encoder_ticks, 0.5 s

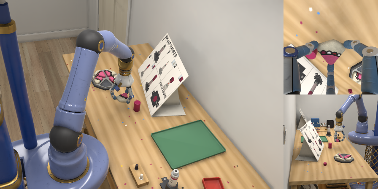R joints -51 32 -11 99 7 50 -69, 411 317 94, 0 -1 -100, -27 96 -1, 68, tips 0 -40 146, 36 21 146, -39 22 146. Torso joints 499. Base. Camera -51 -707 1053, 37 67 -64, 91 -40 10
1468,2408,1920,3178,2126,2619,1263,68,0,-40,146,36,21,146,-39,22,146,499,0,0,2048

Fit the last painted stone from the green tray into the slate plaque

1405,2605,1989,2833,2092,2757,1227,53,0,-28,143,22,13,143,-24,14,144,500,0,0,2048
